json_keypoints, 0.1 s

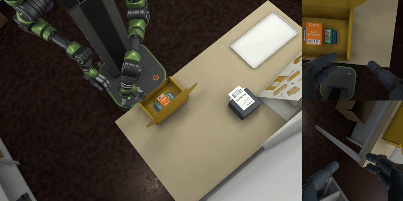R 265 -223 872, 71 8 -70, 57 52 63, 54, tips 0 -37 145, 12 35 147, -12 35 147. L 478 -130 953, 26 2 -97, 4 -100 -1, 60, tips 0 39 145, 12 -38 147, -12 -39 147. Base. Camera 1007 -174 2334, -33 7 -94, 59 80 -14
{"right": {"points": [180.0, -232.2, 956.7, 243.5, -242.0, 848.8, 286.0, -203.5, 895.7], "thumb": [0.0, -36.5, 145.4], "index": [11.5, 34.8, 146.9], "middle": [-11.5, 34.7, 146.8]}, "left": {"points": [446.8, -132.6, 1068.7, 479.8, -170.0, 952.4, 476.3, -89.8, 953.3], "thumb": [0.0, 39.0, 145.4], "index": [11.5, -38.1, 146.7], "middle": [-11.5, -38.6, 146.9]}, "base": [0.0, 0.0, 0.000]}

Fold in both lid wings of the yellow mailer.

{"right": {"points": [183.2, -225.3, 957.8, 246.1, -236.3, 849.5, 289.1, -197.1, 896.3], "thumb": [0.0, -36.7, 145.9], "index": [11.5, 35.1, 147.0], "middle": [-11.5, 35.0, 146.9]}, "left": {"points": [450.1, -125.0, 1067.9, 482.7, -163.6, 951.8, 479.2, -82.7, 952.2], "thumb": [0.0, 39.3, 145.4], "index": [11.5, -38.4, 146.8], "middle": [-11.5, -39.0, 147.0]}, "base": [1.2, 2.6, 0.000]}
